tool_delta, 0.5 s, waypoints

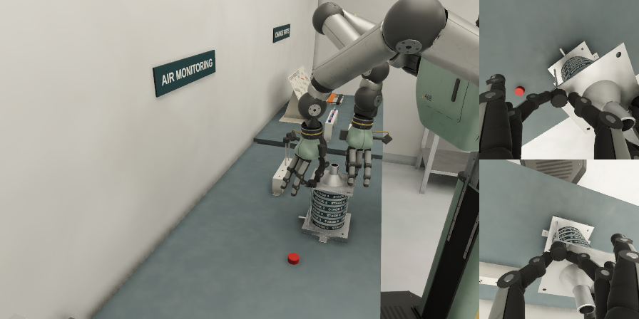R 349 490 939, -9 100 -3, -2 -4 -100, 17, tips 0 -18 144, 23 81 144, 0 16 146, -23 77 145. L 212 490 880, 8 100 4, 88 -9 46, 23, tips 0 22 146, 23 -84 143, 0 -19 146, -23 -80 145. Base. Camera 681, 0 43 90, 100 1 0

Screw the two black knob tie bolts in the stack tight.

R506499500500501499486t500516494i500500500m500476489r500500500 L498501501500500375507t500503500i500496498m500496500r500494497 B500500500
